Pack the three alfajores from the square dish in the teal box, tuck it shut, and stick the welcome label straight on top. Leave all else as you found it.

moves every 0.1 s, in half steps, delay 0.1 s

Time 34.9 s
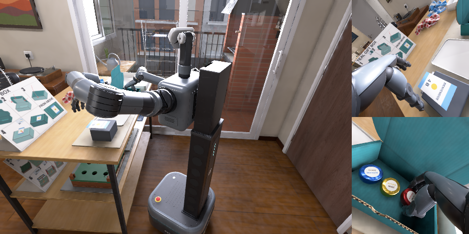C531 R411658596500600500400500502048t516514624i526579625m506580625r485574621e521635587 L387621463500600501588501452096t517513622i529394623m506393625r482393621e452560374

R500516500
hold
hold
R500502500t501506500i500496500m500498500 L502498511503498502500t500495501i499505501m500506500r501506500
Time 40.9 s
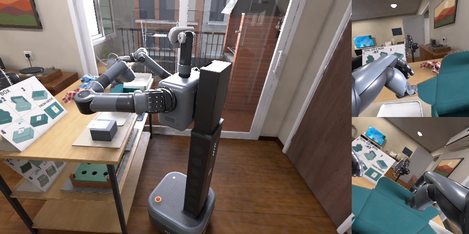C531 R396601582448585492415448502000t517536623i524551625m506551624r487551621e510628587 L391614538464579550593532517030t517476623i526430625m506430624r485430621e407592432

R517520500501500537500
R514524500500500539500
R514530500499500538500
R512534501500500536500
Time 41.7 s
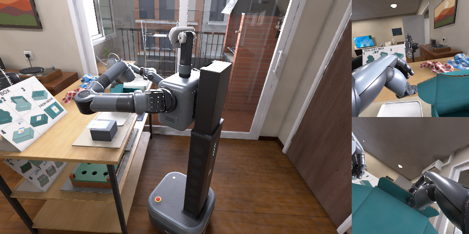C531 R403606582410543493457410500000t516538623i524552625m506552624r487552621e532650572 L391614538464579550593532517030t517476623i526430625m506430624r485430621e407592433

R494552501499502530500
R492548502499502526500t504518494
R491540503499500509500
R491528503497498491500
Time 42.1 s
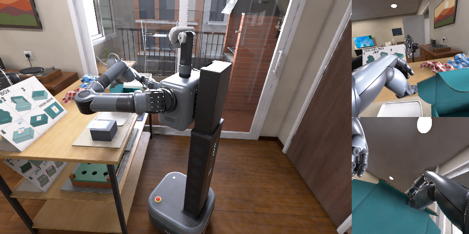C531 R403612582402521494479402500000t516537623i524552626m506554624r487553621e540648575 L391614538464579550593532517030t517476623i526430625m506430624r485430621e407592433

R492512502496498473500
R494500501498500460500
R494494501499500456500
R492490502499500456500
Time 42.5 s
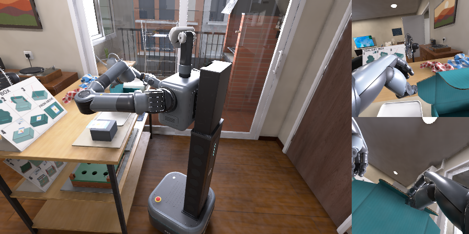C531 R403609582409540493460408500000t517537624i524553626m506554624r487553621e534652570 L391614538464579550593532517030t517476623i526430625m506430624r485430621e407592433

R490488500498500457500
R490488500498500464500
R494494501499500477500
R497502501
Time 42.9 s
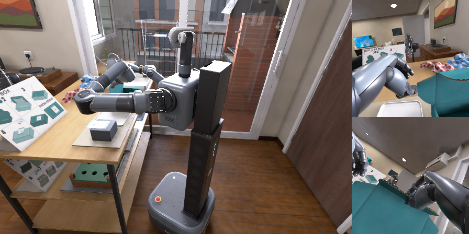C531 R402606582420560493440420501000t517537624i524552625m506553624r487552621e527649574 L391614538464579550593532517030t517476623i526430625m506430624r485430621e407592433

hold
hold
R499500502500500500500 B500500500
hold
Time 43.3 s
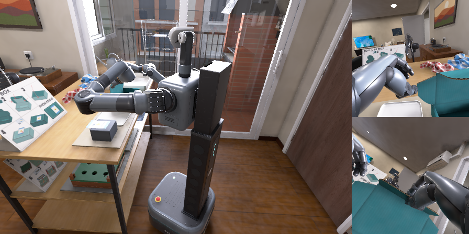C531 R402606582420560493440420501000t517537624i524552625m506553624r487552621e527648574 L391614538464579550593532517030t517476623i526430625m506430624r485430621e407592433

hold
hold
hold
R500500500500500500500
hold
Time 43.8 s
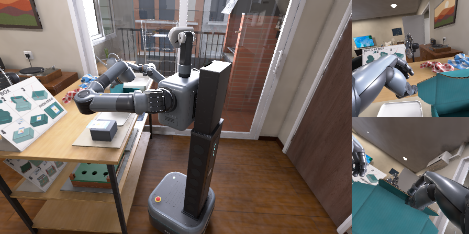C531 R403606582420559493440420501000t517537624i524551625m506552624r487552621e527648574 L391614538464579550593532517030t517476623i526430625m506430624r485430621e407592432

Rt504519493m500497499r500497498
hold
R499504502t502512496i499492497m500498499r500498499
R497508501499500497500t500502500i500499500m500499500r500500501
R497510501499502494500t500499500i500501500m500501500r500501501
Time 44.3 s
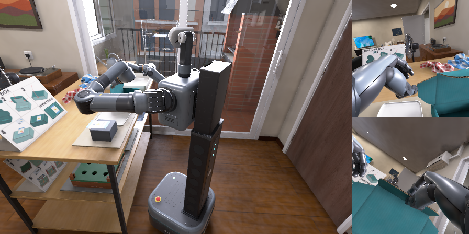C531 R403606582420560493440420501000t517536624i524551625m506553624r487552621e527648574 L391614538464579550593532517030t517476623i526430625m506430624r485430621e407592433

R497510501t500499500i500502501m500502500r500502500
Rt500499499i500503500m500502499r500502500
Rt500498500i500504501m500503500r500503500
Rt500493499i501511499m500508500r499509500
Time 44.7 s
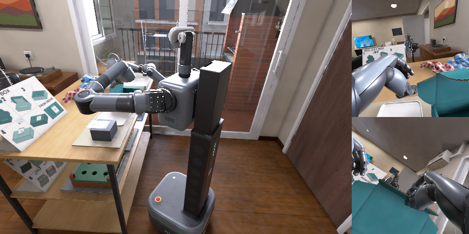C531 R403607582421561493439421501003t517534624i524553626m506555624r487554621e527649574 L391614538464579550593532517030t517476623i526430625m506430624r485430621e407592433

Rt500489500i502520499m500513501r499513500
Rt500489500i502521495m500513500r499510499
Rt500495500i501514497m500509500r499508500
R500498500i500502500m500504500
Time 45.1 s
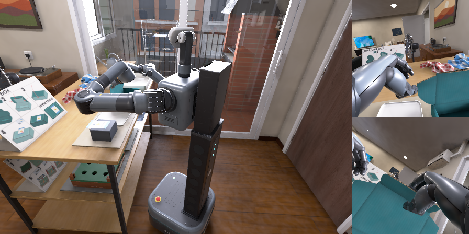C531 R402607582421561493438421502031t517524624i526573623m506568624r486567621e527649574 L391614538464579550593532517030t517476623i526430625m506430624r485430621e407592433

Ri500496502m500501500
R506494502
R518484502i500497501
R531474504
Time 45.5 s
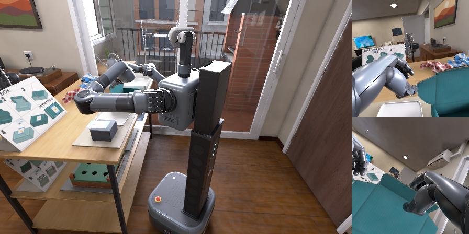C531 R404606583421561493439421502031t517524623i526571625m506570624r485570621e528648574 L391614538464579550593531517030t517476623i526430625m506430624r485430621e407592433

R539468510498500499500i500499500
R535470526495498497500
R521480558491498492500
R508488585487496487500
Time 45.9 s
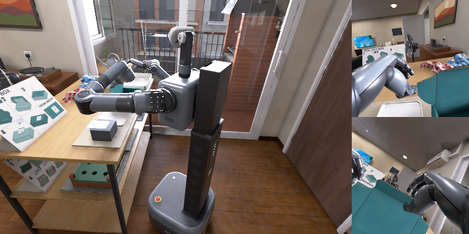C531 R411600589423563490436423504030t517524623i526570625m506570624r485570621e532644580 L391614538464579550593532517030t517476623i526430625m506430624r485430621e407592432

R501494598485496483500
R499492601482498483500e480450540
R499492598482498483500e472452534
R497496597484496482500
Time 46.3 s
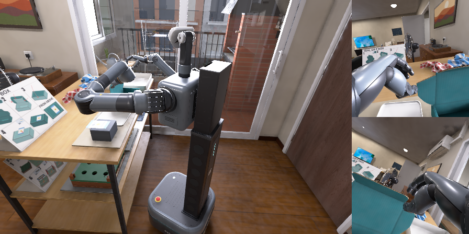C531 R411599610432571480427433511030t517524623i526570625m506570624r485570621e528632589 L391614538464579550593532517030t517476623i526430625m506430624r485430621e407592433

R493500596482496480500
R480508583479498478500
R457526553473496472500
R442540526471496471500
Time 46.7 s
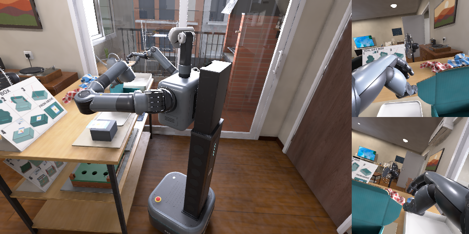C531 R408600626444576467417446517030t517524623i526570625m506570624r485570621e521622594 L391614538464579550593532517030t517476623i526430625m506430624r485430621e407592433

R438548506475496473500
R445546499481498478500
R462538499492500487500
R479528498
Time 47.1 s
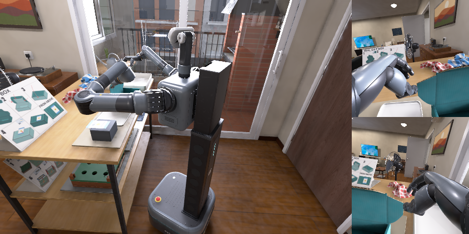C531 R395611627460578451408466522030t517524623i526570625m506570624r485570621e502610592 L391614538464579550593532517030t517476623i526430625m506430624r485430621e407592433

R491516499
hold
R500500500
hold
R501502498t500504500i500496500m500496500r500495500 L502502501t500496500i499506500m500504500r500505500
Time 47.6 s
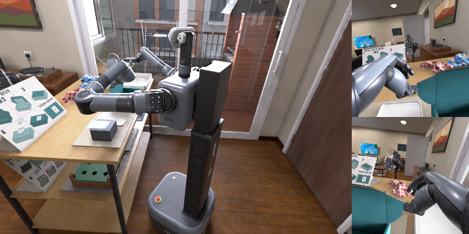C531 R394613627460578452408467522030t517524623i526570625m506570624r485570621e501610592 L391614538464579550593532517030t517476623i526430625m506430624r485430621e407592433

R500506493t500505500i500495500 L503504507t500495500m500505500e500494507
R498512489m500496500r501494500 L504510512501500503500i499506500m500505500r500505500e499488512
R498516484t500504500i500495500m500496500r501494500 L505514518499500504500t500496500i499507499m500505500r500505500e498488518
R500518483t500504500i500495500m500496500r501494500 L502516518t500496500i499506500m500505500r500505500e498494518
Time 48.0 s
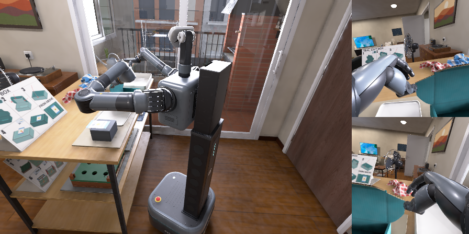C531 R394614626460578452408466522022t517528623i525566625m506567624r486565621e502611591 L391615540463578550593532517020t517472623i525436625m506435624r486435621e407591434

R500518483t500504500i500495500m500496500r501494500 L502516518i499506500m500505500r500505500e498492518
R500516483t500504500i500495500m500496500r501494500 L500516517t500496500i500505500m500505500r500505500e498490518
R501518481t500504500i500495500m500496500r501494500 L502516516t500496500i499506500m500505500r500505500e498492518
R500514483t500504500i500495500m500496500r501494500 L502516516t500496500i499506500m500505500r500506500e500494517
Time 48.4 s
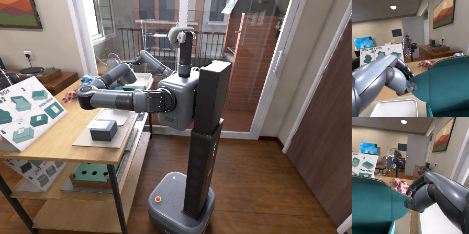C531 R394618622460578452409466522011t517533624i525559625m506561624r487556621e505617591 L392620544462578550593533517008t517467624i524443625m506441625r486441621e407589439

R500512486t500504500i499495500m500496500 L501512513t500496500i500501499m500505500r501506500e500492514
R500510490t500504500i499494500m500495500 L502510508t500496500m500505500e500492510
Rt500505500m500495500e501502498 Lt500498499i500504498m500500499r501506500e501492503
R501502498498504496500t500499500i500499499m500495500 L502502501501496498500t500495498i499508499m500500499
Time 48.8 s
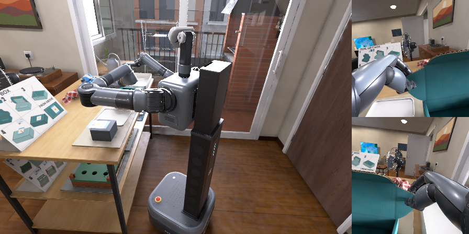C531 R394621619460578452409466522002t517537624i524554626m506556624r487552621e506619590 L392622547463578550593533517001t517463624i524445624m506446625r487448621e407587442

R507502497496514488500t501503499i500495498m500501500r500497499 L506500502503486492500t501492497i499510498m500502498e503486524
R511502495495522482500t501507498i499494498m500500499r500496500 L511500505503476485500t501491497e507474543
R513500495493526481500t502512496i499493498m500499498r500497500 L513498506504470483500t501490497e510476550
R512498493493528478500m500497498 L514498507504468483500r500502499e512476549
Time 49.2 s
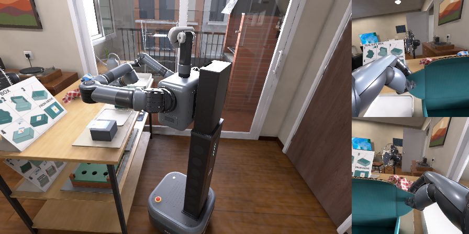C531 R395621619461580454409474532001t516537624i524552625m506555625r487550621e509620591 L393622547462580547592528527000t517463623i524449625m506446624r487451622e408584446

R511500491493528478500r500497499 L516498508504468483500t502490497e513478548
R512500489492528480500t502511497r500495498 L516498508506470485500m500503499e515480546
R511498488487528479500 L515498510508470484500t503491497r500505498e515480542
R509500487485528480500 L514498512510468485500e516484540
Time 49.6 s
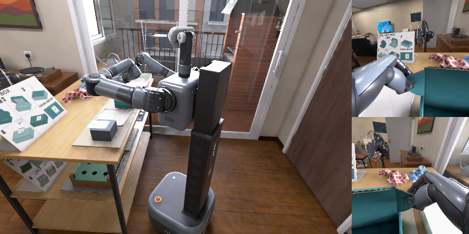C531 R399621618465584458416492554000t516538623i524552625m506555624r487551622e512620593 L396622547462583541585514551000t516463623i524449625m506445624r487450622e411578458

R509500487485526483500 L513498513512468486500e517484538
R510500485484526484500 L513498513512468486500e517488536
R510500485481528485500 L513498513513470487500e516488533
R507500486480528487500 L512500515515470488500e518486531
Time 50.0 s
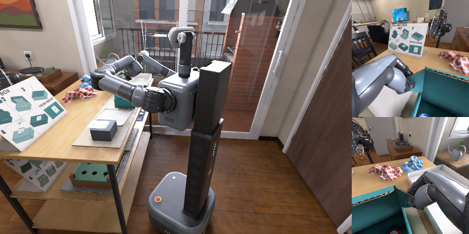C531 R401621616466583456428507569000t517538624i524553625m506554624r487549622e512620593 L399622549462584538573502569000t517463623i524448625m506447624r487452621e414576464

R507502486479528488500 L510500514517468490500e519484530
R508502484478528490500 L510498514517468492500e518486527
R508502484477526491500i499492497m500500501 L512500515519470493500e516490526
R508504484476526493500 L512500515519470496500e516490523
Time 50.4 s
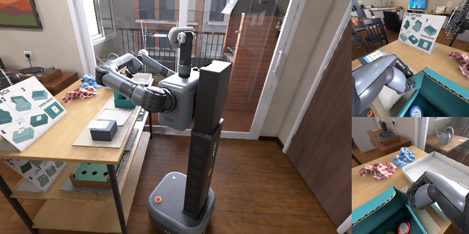C531 R403621614462579451448525581000t517537624i524553625m506554623r487550622e512620592 L401623552458582538552487585000t517464623i524448625m506447624r487453621e419573472

R511506483475526498500 L513504513520470499500e518488524
R512508482472524503500 L514504515522472503500e517488521
R514512483472522505500 L514506515524472504500e516488518
R516514484472520510500 L517508514525476510500t501489497m500499500r500502499e516486518
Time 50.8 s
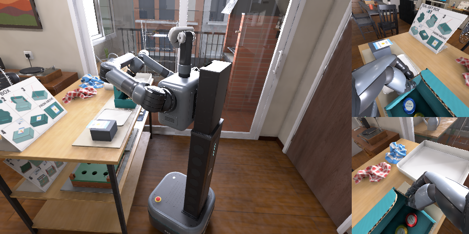C531 R405621611452570447464540584004t517534625i524554626m506555625r487552623e514625591 L404623555449576540532474591001t518465623i524448625m506447624r487452621e422570477

R520520485472516517500t501516495i499492497 L521514512525484517500e514488515
R525526485476510525500 L527518511523490523500
R528532487481502531500 L530524509519496530500
R528536490486498534500 L532530507514500533500
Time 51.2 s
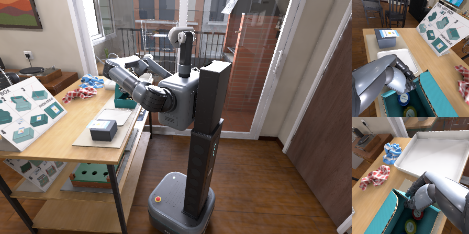C531 R409624609438556444468547582009t516529625i524554626m506556625r487552623e521633587 L407625556436564543525465590004t517466624i524447626m506446624r487449622e425569479

R527540492491498535500 L533536505508502534500
R526542494498496535500 L529538503502502536500
R523544494504496534500i499494498r501493496 L527540504496504534500
R519540496509496530500 L523538501490504529500e547514541
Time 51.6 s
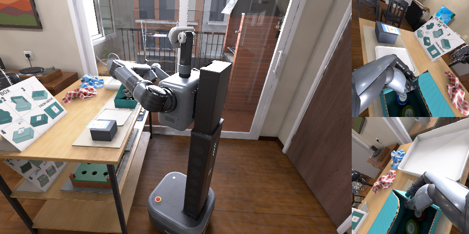C531 R416631609425535444455536582010t515529625i524554625m506557625r487553623e537648575 L414632556420541543533471590004t516466624i524446626m506445624r487448623e434573490

R513532499516498523500 L516530498483502522500t503488496m500503499r501507497e546508536
R507524500517498514500 L510520500484502513500e534506525
L504512501491502506500e515508513
hold
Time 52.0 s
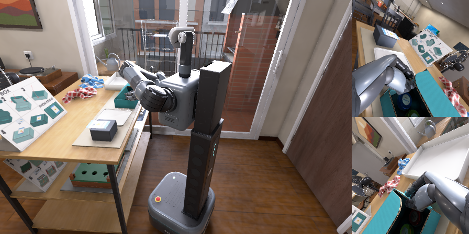C531 R419636609420529448451519585006t515533624i524554626m506556625r487552622e542652569 L417637556414532539537487592001t517463623i524446626m506445625r488455620e441575495

R495506497498498499500t504516496i499492498r500495497
L501502503
Ri499491497m500496498r500499500
hold
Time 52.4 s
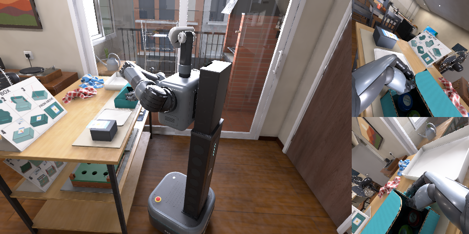C531 R419636610419529448452519585005t516535624i524555626m506558626r487547619e542652569 L417637556414532539537487592001t517463623i524446626m506445625r488455620e441575495

Rt502508498i500495499m500497499r500501500 Lt502493499i499509497r500499500
Rt500501500i500499500m500499500r500499499 Lt502494499
R496504495t500499500i500501500m500501500r500500499 Lt502495499i499508497
R496502495t500499500i500501500m500502500r500501500 Lr500499501
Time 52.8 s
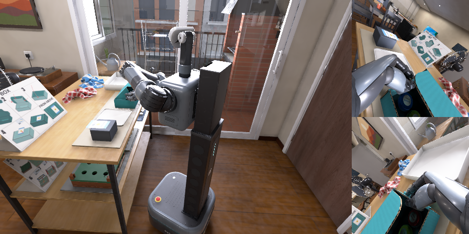C531 R419636609420529448451519585008t516533625i524557627m506558626r487548620e542652569 L417637556414532539537487592002t517463623i524446626m506445625r488454620e441575495

R495500497t500499500i500502500m500503500r500503500
Rt500499499i501506501m500503500r500504500 Lt502495499
R504498498t501494499i501512499m500506499r499511500 Lm500502499
R522496500t501488498i502519496m500510499r499515501
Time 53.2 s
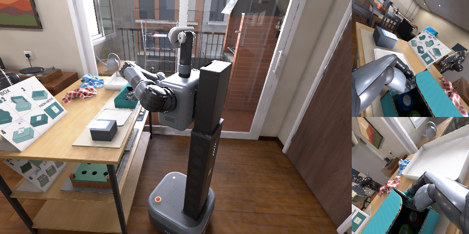C531 R419636609420529447451520585015t516530624i525561627m506562626r487553620e542652569 L417637556414532539537487592002t518464624i524446626m506445625r487453621e441575495

R533494515t501485499i502522493m500514499r498519501 Lt501495499i499507498
R534492540t501484500i502520497m500516500r498519501
R527486560503496499500t500484500i501514501m500517500r498520501
R521478572505492496500t500483501i501510503m500517500r499516501
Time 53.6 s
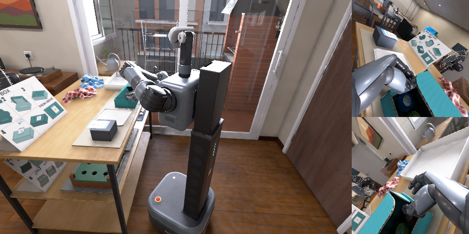C531 R426634616421530446450519584055t517512624i527585623m506581625r485577621e546649572 L417637556414533539537487592002t518464624i524446626m506445624r487453621e441575495

R509466564511484491500t500483500i501509502m500517500r498518500
R493454536518474484500t500490500i501509501m500510500r499514499
R482446512523466480500r499509499
R477446499527464477500
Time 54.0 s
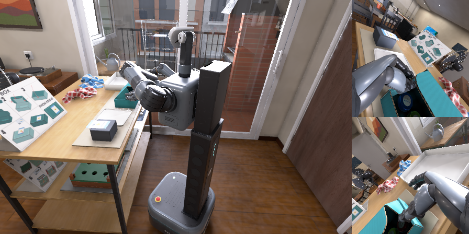C531 R426625624436544437437515576084t516496624i528596625m506596625r483596621e540637586 L417637556414533539537487592002t518464624i524446626m506445624r487453621e441575495

R476448493527464477500
R477450487527462477500
R479456481527462477500
R479462471526464479500
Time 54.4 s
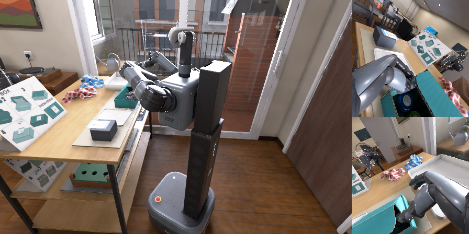C531 R422615621464567435420514558084t516496624i528597625m506597625r483597621e528621595 L417637556414533539537487592002t518464624i524446626m506445624r487453621e441575495

R480470458526464479500
R484478446527462477500
R486488435527462477500 Lt499495499
R484494427526462479500
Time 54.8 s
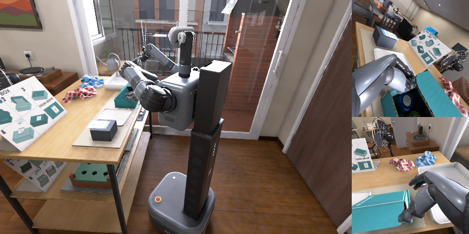C531 R420611610494583444409519537084t516496624i528597625m506597625r483597621e518611597 L417637556414533539537487592002t518464624i524446626m506445624r487453621e441575495

R485496422526462479500
R486498421527462477500
R487498419527462477500
R487500416525462478500
